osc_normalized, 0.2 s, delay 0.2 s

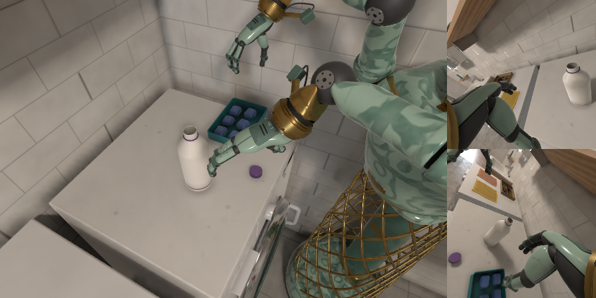R 325 -312 294, 0 0 -100, 100 5 0, 57, tips 13 5 105, 18 74 106, 3 76 105. L 431 -47 276, 2 -18 -98, -100 -2 -1, 81, tips 13 28 92, 18 -105 94, 3 -106 94. Camera 550 242 662, -17 -64 -75, -95 30 -4

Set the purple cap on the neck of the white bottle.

[0.039, 0.073, -0.148, -0.004, 0.005, 0.048, -0.44, 0.001, -0.035, -0.001, 0.000, 0.008, -0.002, 0.000, 0.006, -0.001, 0.048, -0.052, -0.059, -0.217, -0.015, 0.008, -1.00, 0.000, -0.007, 0.007, 0.000, 0.000, 0.000, 0.000, 0.000, 0.000]
